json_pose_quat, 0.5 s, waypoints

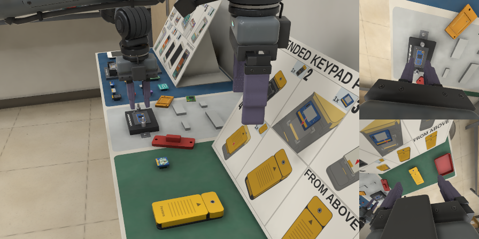R 426 -181 249, 0 0 -100, 0 -100 0, 94. L 214 194 64, 0 0 -100, 97 25 0, 27. Base. Camera 342 -659 475, -3 88 -48, 100 2 -2
{"right": {"position": [0.426, -0.181, 0.249], "rotation": [0.000, -1.000, 0.000, 0.000], "gripper": 0.094}, "left": {"position": [0.214, 0.194, 0.064], "rotation": [0.001, -0.611, -0.792, 0.003], "gripper": 0.027}, "base": [0.000, 0.000, 0.000]}

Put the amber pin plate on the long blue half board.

{"left": {"position": [0.216, 0.198, 0.070], "rotation": [0.001, -0.618, -0.786, 0.003]}}
